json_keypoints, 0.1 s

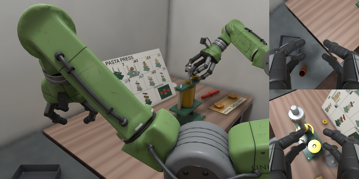R 547 -330 214, 34 63 -70, 88 -48 -1, 39, tips 19 -28 146, 18 28 147, -18 28 146, -18 -28 146. L 543 269 260, 38 -34 -86, -67 -74 0, 38, tips 18 27 147, 18 -27 146, -18 -27 146, -18 27 146. Base. Camera 113 515 522, 63 -67 -39, -73 -68 0
{"right": {"points": [506.3, -404.8, 298.5, 521.0, -315.6, 214.2, 572.8, -344.1, 213.9], "thumb": [18.5, -27.7, 146.0], "index": [18.4, 27.5, 146.8], "middle": [-18.4, 28.1, 146.5], "ring": [-18.4, -28.0, 146.4]}, "left": {"points": [497.2, 310.2, 362.8, 523.6, 247.4, 259.8, 562.7, 290.8, 259.9], "thumb": [18.4, 27.3, 146.8], "index": [18.4, -27.1, 146.5], "middle": [-18.4, -27.1, 146.5], "ring": [-18.4, 27.1, 146.5]}, "base": [0.0, 0.0, 0.000]}

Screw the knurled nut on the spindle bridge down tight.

{"right": {"points": [506.5, -405.0, 316.6, 521.1, -315.7, 232.3, 573.2, -344.3, 232.0], "thumb": [18.5, -26.9, 146.2], "index": [18.4, 27.9, 146.9], "middle": [-18.4, 27.5, 146.4], "ring": [-18.4, -27.6, 146.3]}, "left": {"points": [497.3, 310.3, 362.7, 523.6, 247.3, 259.7, 562.8, 290.8, 259.8], "index": [18.4, -27.2, 147.0], "middle": [-18.4, -27.2, 147.0], "ring": [-18.4, 27.2, 147.0]}, "base": [0.0, -0.1, 0.000]}
